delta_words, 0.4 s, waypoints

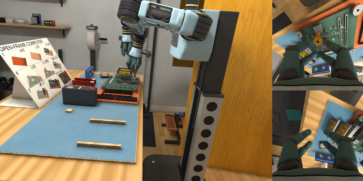R -61 228 1356, 0 100 -1, 31 -1 -95, 30, tips 19 -23 131, 19 23 131, -19 23 131, -19 -23 131. L -4 276 1106, -17 98 8, -46 -1 -89, 18, tips 19 17 131, 19 -17 131, -19 -7 127, -19 8 127. Base. Camera 396, 2 35 94, 100 -6 0

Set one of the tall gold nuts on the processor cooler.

R right 0 tipaway 0t500500500i500500499m500500500r500500500 L right 4 down 11 near 4 tipnear 1 tipright 2 close 15t500492498i500514495m500501500r500499500 B500500500
